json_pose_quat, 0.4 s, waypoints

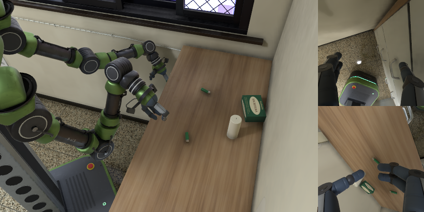R 487 -279 1033, 31 -36 -88, -25 86 -44, 26, tips 0 -22 130, 12 21 130, -12 21 130. L 715 224 658, 6 -2 -100, 39 -92 4, 126, tips 0 75 145, 12 -74 147, -12 -74 147. Camera 241 -862 1869, 24 59 -77, 90 -44 -5
{"right": {"position": [0.487, -0.279, 1.033], "rotation": [0.127, -0.157, 0.957, -0.208], "gripper": 0.026, "thumb": [0.000, -0.022, 0.130], "index": [0.012, 0.021, 0.130], "middle": [-0.012, 0.021, 0.130]}, "left": {"position": [0.715, 0.224, 0.658], "rotation": [0.017, 0.979, 0.202, 0.025], "gripper": 0.126, "thumb": [0.000, 0.075, 0.145], "index": [0.012, -0.074, 0.147], "middle": [-0.012, -0.074, 0.147]}}

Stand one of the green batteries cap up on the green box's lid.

{"right": {"position": [0.551, -0.300, 0.939], "rotation": [0.049, -0.348, 0.934, -0.069], "gripper": 0.027, "thumb": [0.000, -0.023, 0.129], "index": [0.012, 0.022, 0.130], "middle": [-0.012, 0.022, 0.130]}}
